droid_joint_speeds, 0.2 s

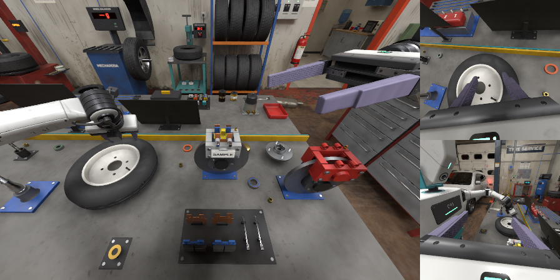R joints 53 47 -14 98 -42 89 -35, 392 -147 1266, -18 97 -17, 98 16 -13, 128. L joints 90 54 -94 105 -126 86 71, 570 346 989, 46 33 -82, 34 -92 -18, 71. Torso joints 394. Base. Head 0 43. Camera 153 0 1368, 73 0 -68, 0 -100 0

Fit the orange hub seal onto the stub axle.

[0.01, 0.00, 0.00, 0.00, 0.00, 0.00, 0.00, 0.00, -0.04, -0.57, -0.02, -0.42, 0.19, -0.21, -0.11, 0.44, -0.002, 0.000, 0.000, 0.00, 0.00, 0.00]
